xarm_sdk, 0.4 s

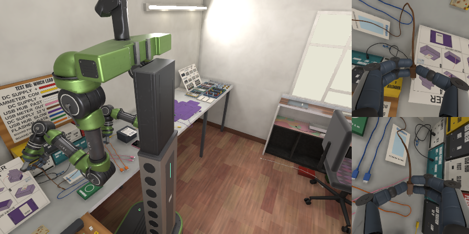R 382 -80 956, 50 43 -75, 84 -1 55, 6, tips 0 -13 127, 12 10 129, -12 10 130. L 449 270 1031, 27 -3 -96, 6 100 -1, 6, tips 0 18 127, 12 -5 129, -12 -5 130. Base. Camera -447 707 1757, 28 -82 -50, -94 -33 2
right.set_servo_cartesian([381.8, -79.8, 955.9, 144.1, -21.3, 103.7])
right.set_gripper_position(39)
right.move_thumb(0.0, -13.1, 126.8)
right.move_index(11.5, 9.6, 129.1)
right.move_middle(-11.5, 10.0, 130.4)
left.set_servo_cartesian([449.5, 270.4, 1030.5, -179.2, 15.5, 176.6])
left.set_gripper_position(39)
left.move_thumb(0.0, 17.6, 126.7)
left.move_index(11.5, -5.1, 129.4)
left.move_middle(-11.5, -5.4, 130.3)
base.move(0.0, 0.0, 0.0)

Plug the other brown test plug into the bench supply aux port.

right.set_servo_cartesian([409.3, -135.7, 922.2, 144.9, -3.4, 127.6])
right.set_gripper_position(0)
right.move_thumb(0.0, -8.9, 124.9)
right.move_index(11.5, 6.1, 127.2)
right.move_middle(-11.5, 5.2, 127.8)
left.set_servo_cartesian([418.2, 221.8, 985.5, -179.7, 0.4, 160.1])
left.set_gripper_position(0)
left.move_thumb(0.0, 13.2, 125.2)
left.move_index(11.5, -2.0, 127.1)
left.move_middle(-11.5, 0.2, 126.9)
base.move(-0.2, 0.0, 0.0)
